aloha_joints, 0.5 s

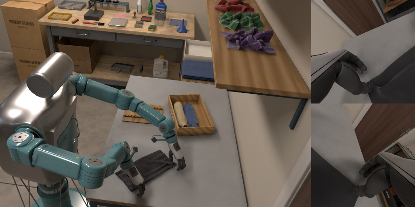R joints 99 17 -116 101 55 -91 136, 515 -119 824, 2 -2 -100, 73 -68 3, 36, tips 15 21 125, 21 72 126, 4 72 125. L joints 80 11 -76 43 80 -45 -16, 688 66 825, 2 -2 -100, -73 68 -3, 37, tips 15 -21 124, 21 -73 125, 4 -73 125. Torso joints 256. Base. Camera 642 -938 1960, -7 80 -59, 99 13 6
[1.405, 0.194, -1.330, 0.756, 1.396, -0.787, -0.283, 0.38, 0.015, -0.021, 0.124, 0.021, -0.073, 0.125, 0.004, -0.073, 0.125, 1.736, 0.289, -2.031, 1.764, 0.960, -1.584, 2.366, 0.37, 0.015, 0.021, 0.125, 0.021, 0.072, 0.126, 0.004, 0.072, 0.125, 0.256, 0.000, 0.000, 0.000]

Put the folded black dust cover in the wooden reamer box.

[1.433, 0.240, -1.327, 0.849, 1.378, -0.825, -0.219, 0.39, 0.015, -0.020, 0.124, 0.021, -0.073, 0.125, 0.004, -0.073, 0.126, 1.788, 0.290, -2.013, 1.802, 1.008, -1.616, 2.363, 0.37, 0.015, 0.021, 0.124, 0.021, 0.073, 0.126, 0.004, 0.073, 0.125, 0.255, 0.000, 0.000, 0.000]
